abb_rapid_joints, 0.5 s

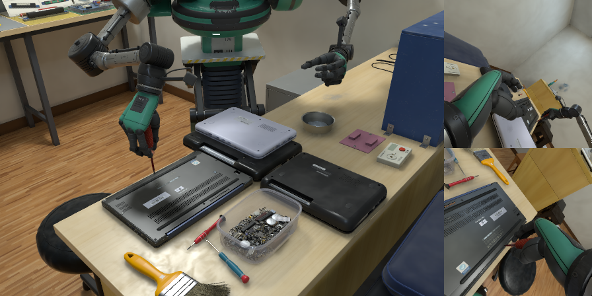R joints 49 42 -44 105 29 -100 72, 529 -235 89, -16 6 -99, 80 -58 -16, 9, tips 15 33 124, 24 59 125, 6 56 125, -10 43 56, -22 42 51. L joints -66 58 32 138 41 22 95, 363 211 207, 37 -93 -2, -93 -36 -3, 42, tips 15 -18 124, 23 -75 126, 6 -75 125, -10 -40 66, -21 -39 60. Torso joints 227. Base. Camera 1373 -137 584, -85 8 -51, 11 99 -2
T_ROB_R: MoveAbsJ [48.7,42.2,-44.1,104.6,29.4,-99.9,72.3], vmax, fine, tool0;
T_ROB_R: g_MoveTo 9.3;
T_ROB_R: Set_thumb [15.4,33.1,124.2];
T_ROB_R: Set_index [24.2,58.6,125.4];
T_ROB_R: Set_middle [5.7,56.2,124.8];
T_ROB_R: Set_ring [-9.8,43.5,55.8];
T_ROB_R: Set_little [-21.6,42.3,50.5];
T_ROB_L: MoveAbsJ [-66.4,58.5,31.6,137.7,41.0,22.1,94.9], vmax, fine, tool0;
T_ROB_L: g_MoveTo 41.8;
T_ROB_L: Set_thumb [14.5,-18.1,124.5];
T_ROB_L: Set_index [23.2,-74.8,125.6];
T_ROB_L: Set_middle [5.9,-74.9,125.4];
T_ROB_L: Set_ring [-10.2,-40.4,66.1];
T_ROB_L: Set_little [-21.4,-38.8,59.6];
Set_torso [227.1];
Set_base [0.0,0.0,0.0];

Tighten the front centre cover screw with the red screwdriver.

T_ROB_R: MoveAbsJ [49.0,42.3,-44.0,104.9,29.7,-100.3,71.7], vmax, fine, tool0;
T_ROB_R: g_MoveTo 0.6;
T_ROB_R: Set_thumb [18.3,49.1,118.2];
T_ROB_R: Set_index [21.3,48.5,121.4];
T_ROB_R: Set_middle [6.3,52.7,123.6];
T_ROB_R: Set_ring [-9.9,43.6,55.7];
T_ROB_R: Set_little [-21.2,42.4,50.5];
T_ROB_L: g_MoveTo 42.0;
T_ROB_L: Set_thumb [14.6,-18.2,124.5];
T_ROB_L: Set_index [23.2,-74.9,125.5];
T_ROB_L: Set_middle [5.9,-75.0,125.4];
T_ROB_L: Set_ring [-10.2,-40.5,65.6];
T_ROB_L: Set_little [-21.1,-38.8,59.6];
